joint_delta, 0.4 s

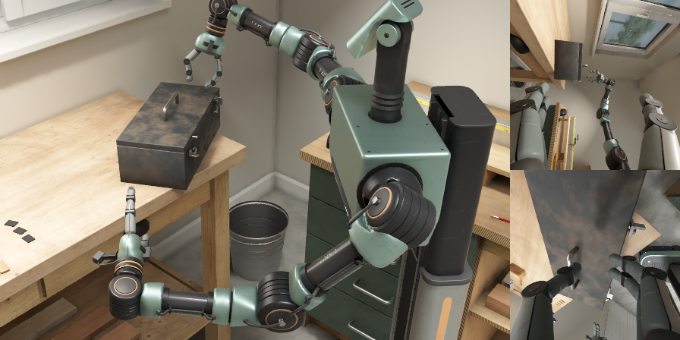R joints 23 85 60 -88 95 -23, 432 -707 1096, 33 16 -93, -94 12 -31, 40, tips 0 -29 146, 12 28 147, -12 28 147. L joints 34 -9 62 90 -87 99, 584 -76 1040, -3 -99 14, 6 14 99, 126, tips 0 75 145, 12 -74 147, -12 -74 147. Torso joints 698. Camera 421 1223 1969, -7 -85 -53, -100 8 1

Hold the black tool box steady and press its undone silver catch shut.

R647399501346580512501t500500500i500500500m500500500
